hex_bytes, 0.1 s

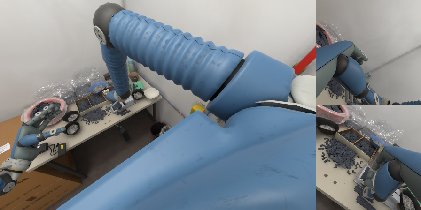R -336 767 612, -5 100 5, -70 -7 71, 0, tips 30 61 176, 33 89 178, 11 71 106, -19 67 94. L -534 527 346, 74 -13 66, 66 3 -75, 154, tips 26 17 196, 37 -167 199, 7 -168 200, -22 -169 194. Camera 817, 0 77 64, 100 -1 0

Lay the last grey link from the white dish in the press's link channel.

820810842800800800FF1800800800800800800800800800800800800800800800800800800000800800800800800800800800800800800800
